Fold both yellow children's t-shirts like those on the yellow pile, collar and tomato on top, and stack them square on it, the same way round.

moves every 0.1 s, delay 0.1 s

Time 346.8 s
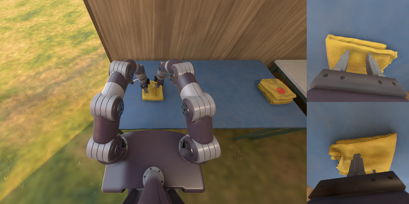C561 R510677389485599506503507400000e532581330 L486683382517599501497500600050e468580330 E500560

hold
hold
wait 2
L500500499
hold
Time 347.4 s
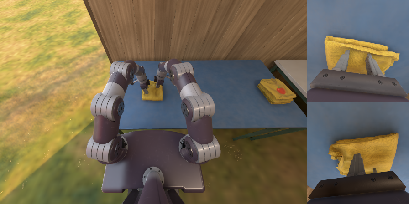C561 R510678389486599507503507400000e532581330 L486683382517599501497500600050e468581331 E500560

L501501499
L501501499
L500501499
L500501499
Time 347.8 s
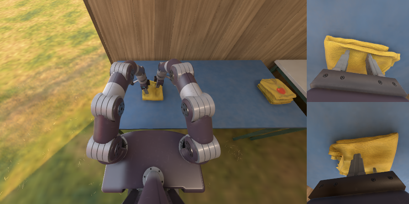C561 R510678389486599507503507400000e532581330 L486684382517599501497500600050e468581331 E500560

L500501499
L500501499
hold
hold
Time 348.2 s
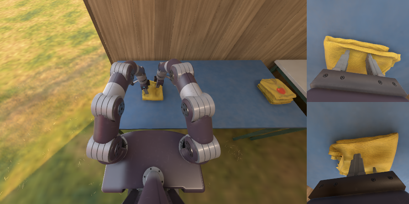C561 R510678389486599507503507400000e532581330 L486685383517599501497500600050e468582331 E500560

L501500499
L501501499
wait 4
L500501499
hold
hold
hold
R501500499
R501502500 L501501499
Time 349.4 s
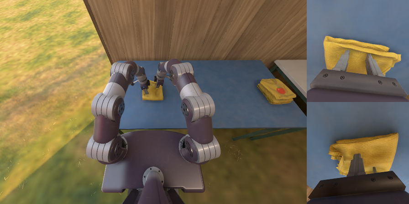C561 R510678389486599507503507400000e532581330 L486685383517599501497500600050e468582331 E500560

R502503501
R502504502501500500500
R502504502
R502504502501501500500
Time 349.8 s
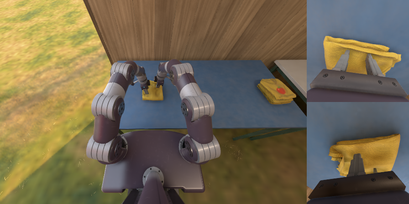C561 R511680390486599507503508400000e532583331 L487685383517599501497500600050e468582331 E500560

R501503503
R500503503501500500500
R500503503501500500500
R501503504502500500500
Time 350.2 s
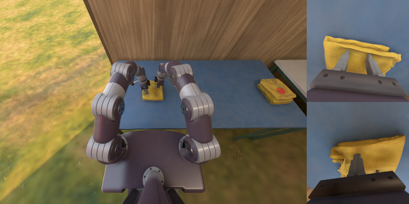C561 R511681392486599508502509400000e532585331 L487685383517599501497500600050e468582331 E500560

R501502505
R500502505502500500500
R500501505
R500501504502501500500 L500501499
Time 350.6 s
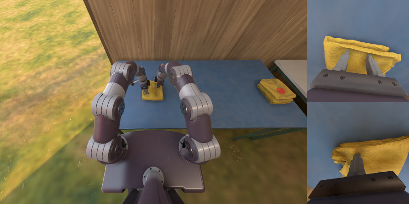C561 R511683394486598511502511401000e532587332 L487685383517599501497500600050e468582331 E500560

R500500505
R500500505502500500500
R500500505
R500500505502500500500
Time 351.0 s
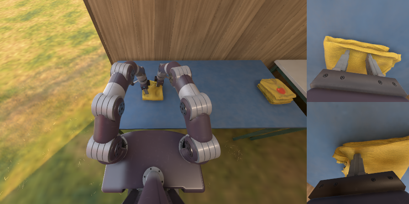C561 R511683397486598513502513401000e532588333 L486685383517599501497500600050e468582331 E500560

R500499506
R500499506502501500500
R500499505502501500500
R500499505502500500500
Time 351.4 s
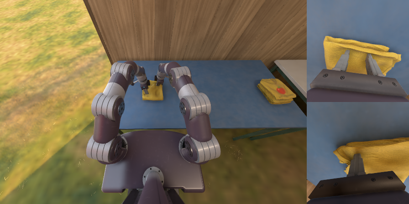C561 R511683399486598516501516401000e532590333 L486685383517599501497500600050e468582331 E500560

R500499506503500500500
R500500506
R500499505503500501500
R501499505503500501500
